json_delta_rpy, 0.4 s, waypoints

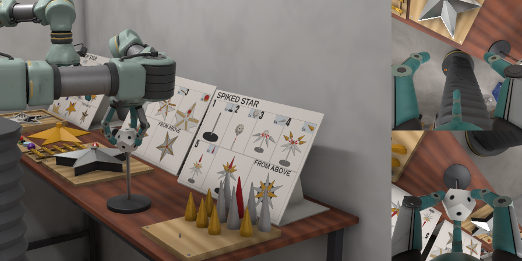R 517 -89 171, 0 1 -100, -10 99 1, 58, tips 0 -33 146, 33 20 146, -33 21 146. L 488 160 252, 0 0 -100, 71 -70 0, 113, tips 0 65 146, 56 -32 147, -56 -32 147. Base. Camera -465 -1342 595, 68 69 -25, 72 -70 0

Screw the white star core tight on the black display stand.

{"right": {"position": {"x": 1.5, "y": -1.4, "z": -0.2}, "rotation": {"roll": -0.8, "pitch": -0.2, "yaw": -0.5}, "grip": 0.30, "thumb": {"thumb_x": 0.0, "thumb_y": 17.1, "thumb_z": -6.6}, "index": {"index_x": -29.6, "index_y": -5.8, "index_z": -9.8}, "middle": {"middle_x": 21.8, "middle_y": -20.2, "middle_z": -9.2}}, "left": {"position": {"x": 0.5, "y": -0.1, "z": -0.2}, "rotation": {"roll": 0.1, "pitch": 0.0, "yaw": 0.0}, "thumb": {"thumb_x": 0.0, "thumb_y": 0.2, "thumb_z": 0.3}, "index": {"index_x": 0.4, "index_y": -0.1, "index_z": 0.0}, "middle": {"middle_x": -0.4, "middle_y": -0.1, "middle_z": -0.1}}, "base": {"forward": -0.1, "left": 0.2, "turn_left": 0.0}}
